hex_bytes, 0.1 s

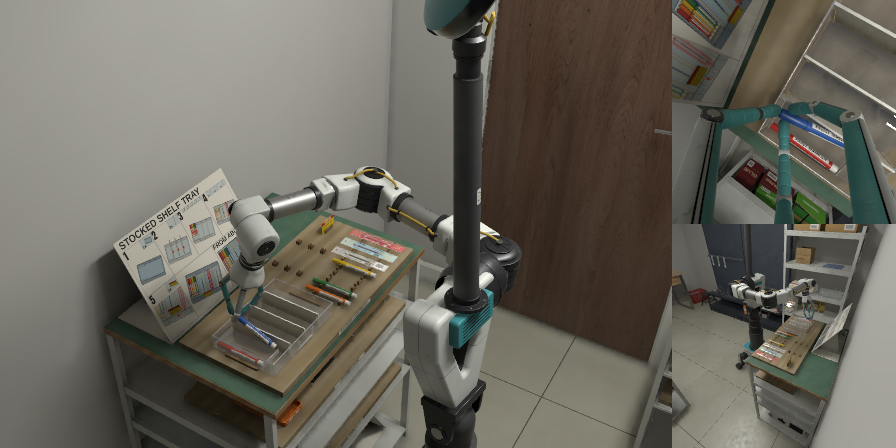R -258 1394 1544, -27 95 17, 80 32 -51, 11, tips 0 -11 199, 11 6 200, -11 7 199. Base. Camera 1491, 0 59 81, 100 0 0

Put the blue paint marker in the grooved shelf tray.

7FF810828800800800FFF800800800800800800800800800800800800
